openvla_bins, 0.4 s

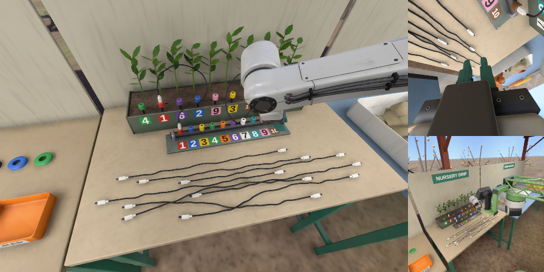R 228 -37 508, 52 46 72, 27 -89 37, 19. Base. Head -12 50. Camera 536, 0 -64 -77

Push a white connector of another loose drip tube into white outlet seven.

125 151 158 101 137 77 52 128 128 128 128 128
